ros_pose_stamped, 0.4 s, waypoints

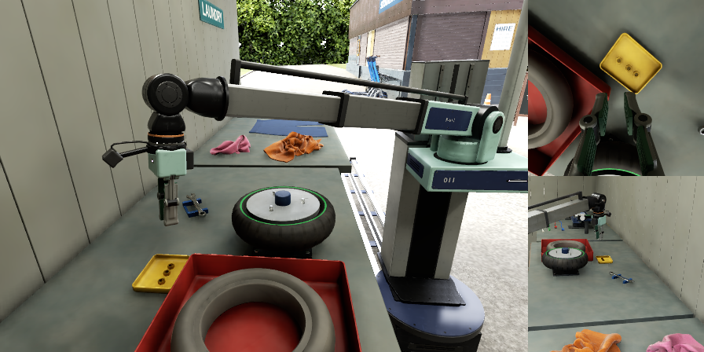R 637 -805 154, 11 -8 -99, -76 -65 -4, 20. Base. Camera 1134 -547 429, -93 -13 -36, -12 99 -3
pose: {position: {x: 0.6367, y: -0.8054, z: 0.1536}, orientation: {x: 0.906, y: -0.417, z: 0.068, w: 0.011}}
gripper: {position: 0.0199}
base: {forward: 0.0000, left: 0.0000, turn_left: 0.000}

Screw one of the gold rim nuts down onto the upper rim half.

pose: {position: {x: 0.6587, y: -0.8325, z: 0.0856}, orientation: {x: 0.999, y: -0.037, z: 0.006, w: 0.002}}
base: {forward: -0.0001, left: 0.0000, turn_left: 0.000}
